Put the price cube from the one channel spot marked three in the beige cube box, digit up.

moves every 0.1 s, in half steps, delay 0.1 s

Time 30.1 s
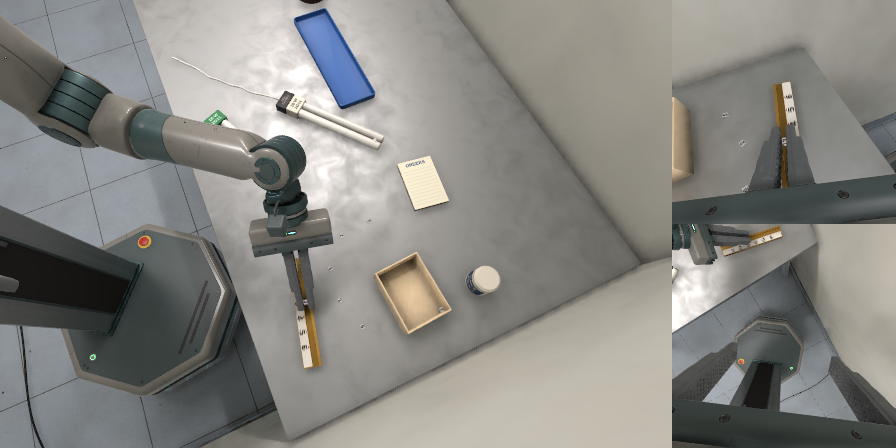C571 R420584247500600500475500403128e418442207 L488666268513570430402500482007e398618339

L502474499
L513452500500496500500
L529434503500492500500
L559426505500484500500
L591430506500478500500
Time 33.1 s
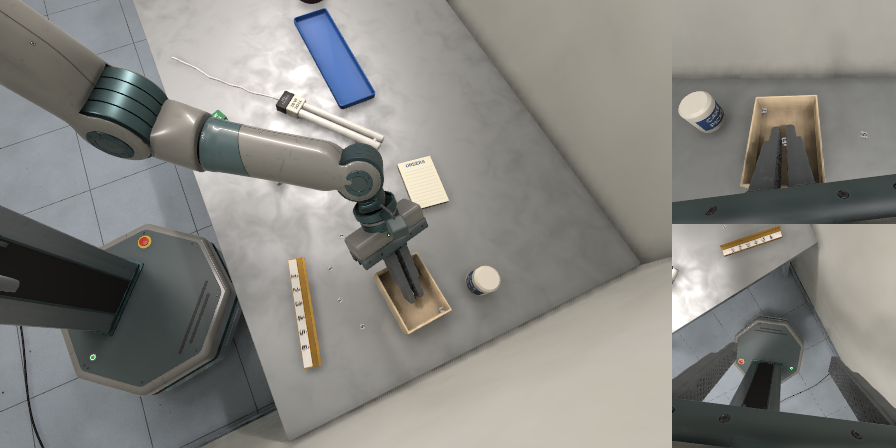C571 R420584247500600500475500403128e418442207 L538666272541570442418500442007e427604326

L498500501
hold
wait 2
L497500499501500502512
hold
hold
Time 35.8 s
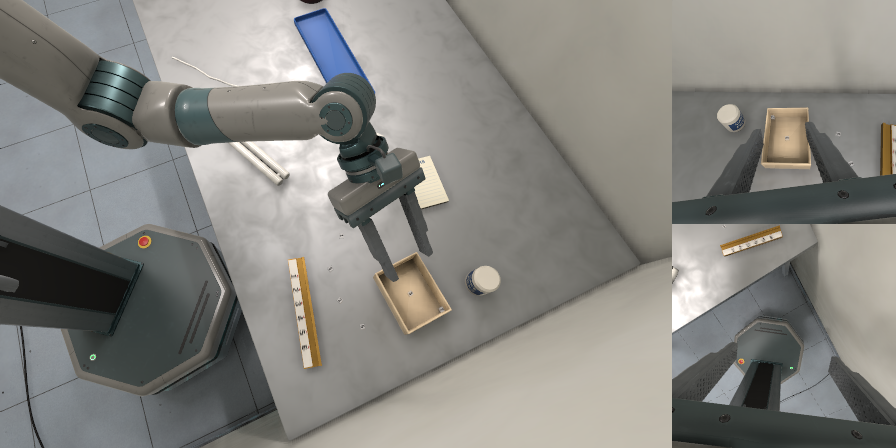C571 R420584247500600500475500403128e418442207 L531641281541571442419500442059e421609333

done
